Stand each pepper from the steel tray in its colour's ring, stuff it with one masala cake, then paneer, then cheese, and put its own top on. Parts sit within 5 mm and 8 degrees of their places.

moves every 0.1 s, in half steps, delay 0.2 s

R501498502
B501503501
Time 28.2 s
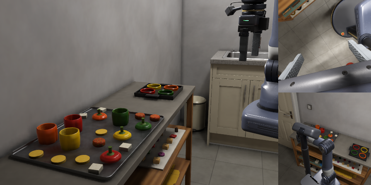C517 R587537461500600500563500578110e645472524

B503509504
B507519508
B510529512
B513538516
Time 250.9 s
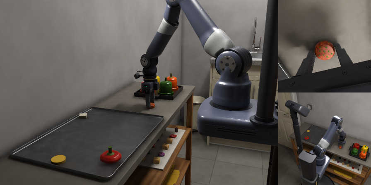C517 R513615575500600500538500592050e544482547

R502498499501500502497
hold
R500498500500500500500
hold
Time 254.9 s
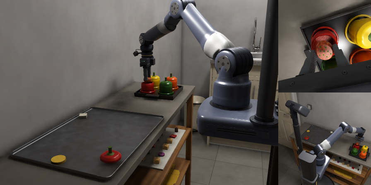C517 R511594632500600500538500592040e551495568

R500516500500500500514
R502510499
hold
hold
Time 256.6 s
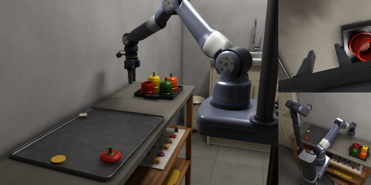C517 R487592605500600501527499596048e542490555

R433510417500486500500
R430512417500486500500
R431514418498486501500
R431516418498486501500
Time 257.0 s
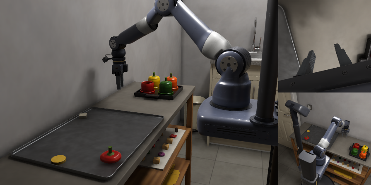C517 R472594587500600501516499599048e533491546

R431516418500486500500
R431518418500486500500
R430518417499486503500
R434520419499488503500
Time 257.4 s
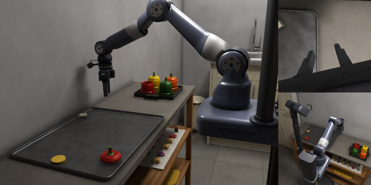C517 R456598569501600500506500600048e524496538

R435524421500488500500
R436528425500488500500
R440530432498492501500
R458530448498494501500
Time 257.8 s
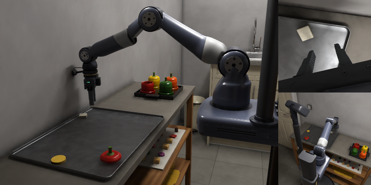C517 R441603551500600500496500600048e515505530

R478526471
R489514488
hold
hold
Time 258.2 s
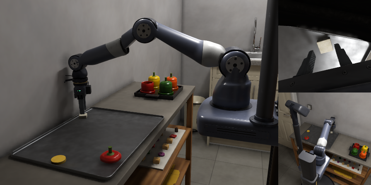C517 R433610542500600500492500600048e509516524

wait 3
R504498502
hold
R502498503
hold
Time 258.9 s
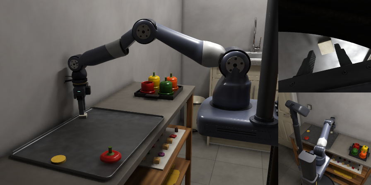C517 R432610541500600500493500600048e508517524

hold
R502506503
R503514505
R502518503
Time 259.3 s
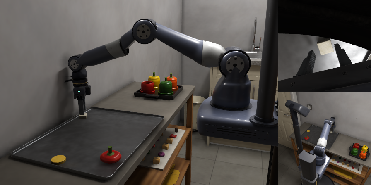C517 R432610542500600500493500600048e508517524

R501514502
R501508502
hold
hold
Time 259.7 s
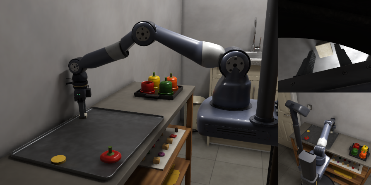C517 R432613542500600500493500600048e508519525

R503498501500498500497
hold
R503498501501500502497
R502498499501500502497
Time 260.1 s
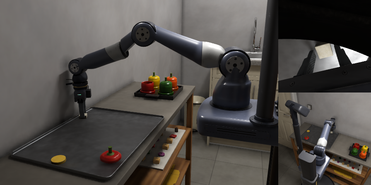C517 R432614543500600500492500600045e508519525

R502498499500500500497
R503498501500500500497
R503498501500500500497
R503498501500500500497
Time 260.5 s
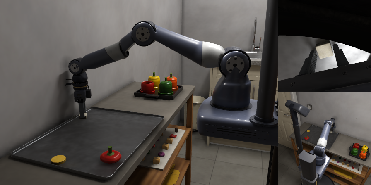C517 R432614542500600500492500600039e508519525

R501498502500500500497
R501498502500500500497
R503498501500500500497
hold
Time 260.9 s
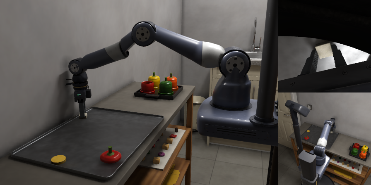C517 R432614543500600500492500600035e508519525

R503498501500500500497
hold
R502498499500500500497
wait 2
R503482501
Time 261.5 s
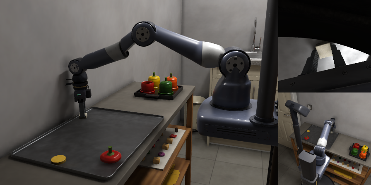C517 R432614543500600500492500600033e508519525

R505464504
R516444516498502501500
R531434532500504500500
R547442553500506500500
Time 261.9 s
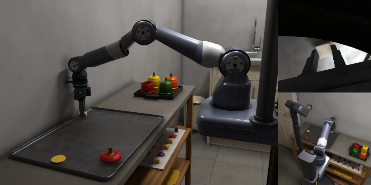C517 R432610543500600500492500600033e508517525

R560454568500506500500
R567466575500508500500
R569472574500510500500
R570476576500512500500
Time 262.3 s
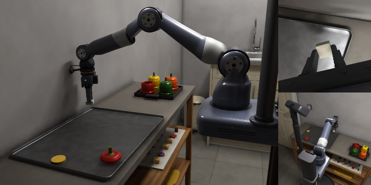C517 R442598553500600500496500600033e516504530

R568480577500510500500
R567484575500510500500
R570486576500512500500
R570488576500512500500
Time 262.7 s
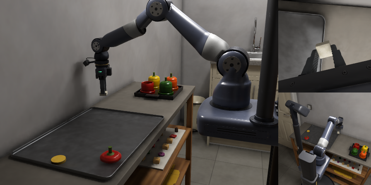C517 R456593570499600500503500600033e525495537

R568490577502512499500
R569490579502512499500
R571490578500512500500
R570494576500512500500
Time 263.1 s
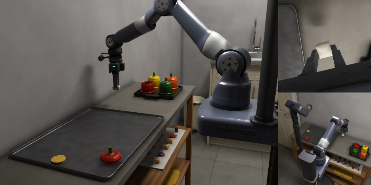C517 R471591587499600500513500599033e533490545

R570496576500510500500
R571496578500510500500
R567498575502510499500
R567502575502510499500
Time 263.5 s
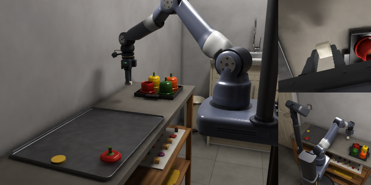C517 R486590604499600500521500598033e541489553

R570504576500510500500
R569506574500508500500
R559510567500506500500
R542518544502504499500
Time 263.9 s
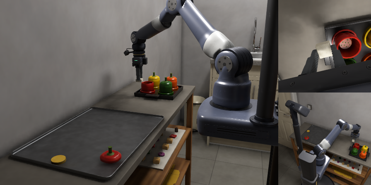C517 R501590621500600500528500596033e548491562

R526520528502502499500
R511512509
R504502502
hold
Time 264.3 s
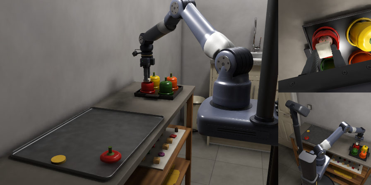C517 R511594632500600500531500595033e551495568

hold
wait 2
R499498496
hold
hold
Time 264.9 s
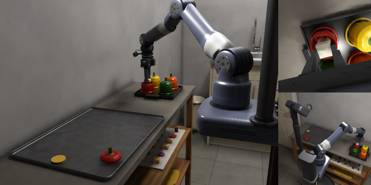C517 R511595632500600500531500595033e552495569

hold
R502500499
R502506499
R502510499
R502510499
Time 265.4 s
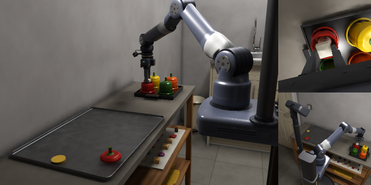C517 R511595632500600500531500595033e551495568

R502510499
R502510499
R502510499
R501508497
